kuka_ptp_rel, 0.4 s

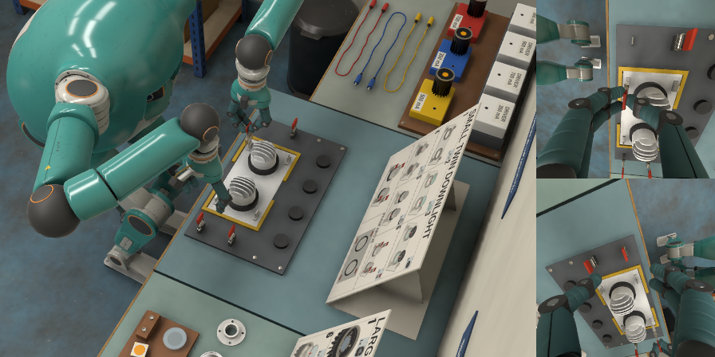R joints 122 95 -62 126 -66 99 79, 409 -263 107, -1 0 -100, -96 27 1, 66, tips 0 -42 145, 12 41 146, -12 41 146. L joints 152 43 -92 107 -60 78 91, 397 -33 83, -5 0 -100, 100 1 -5, 0, tips 0 7 144, 12 -8 146, -12 -9 146. Torso joints 266. Base. Camera 878 -997 1347, -24 54 -81, 90 43 2

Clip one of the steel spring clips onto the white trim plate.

R: PTP_REL {A1 -4.57, A2 3.81, A3 0.02, A4 2.82, A5 -2.50, A6 -3.26, A7 -16.89}
R: GRIP(66.4)
L: PTP_REL {A1 -0.08, A2 -0.08, A3 -0.03, A4 0.05, A5 -0.12, A6 -0.10, A7 0.10}
